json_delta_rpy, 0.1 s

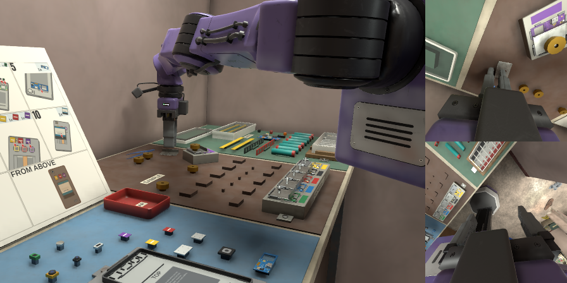R 338 -257 308, 0 0 -100, 0 -100 0, 94. L 684 172 29, 0 0 -100, -80 60 0, 13. Base. Camera -241 587 252, 84 -50 -21, -50 -86 3

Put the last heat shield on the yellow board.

{"left": {"position": {"x": -0.6, "y": 0.6, "z": -2.4}}}
